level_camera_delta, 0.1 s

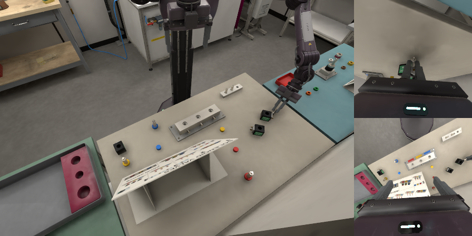R 26 320 518, 0 100 0, 98 0 18, 110. L 519 743 582, -44 79 -42, 69 0 -72, 11. Base. Camera 1620, -2 81 58, 100 2 0

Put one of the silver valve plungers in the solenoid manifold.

R500500500500500500500 L502486501500500500489 B500500500
